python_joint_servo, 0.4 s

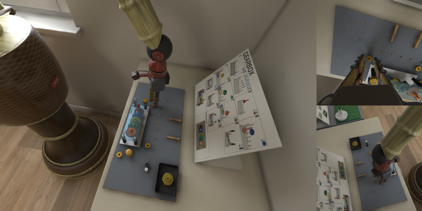R joints 1 39 37 74 0 30 -14, 646 -11 54, -1 0 -100, 22 -98 0, 28. Torso joints 351. Base. Camera 661 -419 606, 0 57 -82, 99 8 6
arm.servo_j([0.020, 0.680, 0.642, 1.291, 0.003, 0.528, -0.245])
arm.gripper.move(0.028)
torso.move(0.351)
base.move(0.000, 0.000, 0.000)

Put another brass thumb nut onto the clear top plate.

arm.servo_j([0.020, 0.711, 0.646, 1.272, 0.003, 0.513, -0.244])
